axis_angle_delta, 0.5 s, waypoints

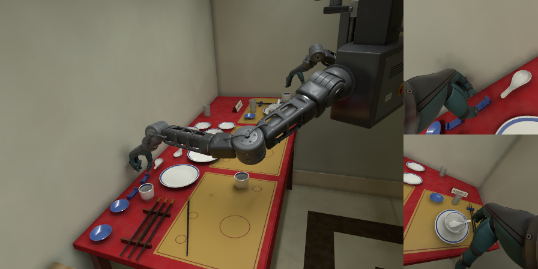R 470 -223 937, 0 0 -100, 100 0 0, 96, tips 15 -12 123, 21 106 124, 4 106 125, -13 107 122. L 528 750 829, 6 3 -100, -84 -53 -6, 30, tips 15 -24 124, 24 -69 126, 6 -70 126, -10 -40 66. Base. Camera -435 1099 1435, 74 -51 -44, -61 -79 -11

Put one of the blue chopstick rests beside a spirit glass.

right position: 0.0 0.0 0.0
left position: 0.9 0.1 0.2; rotation: 0.22 -0.29 0.93 5.6; gripper: 3.0; thumb: 0.0 0.0 0.0; index: 0.0 0.0 0.0; middle: 0.0 0.0 0.0; ring: 0.0 0.1 0.0
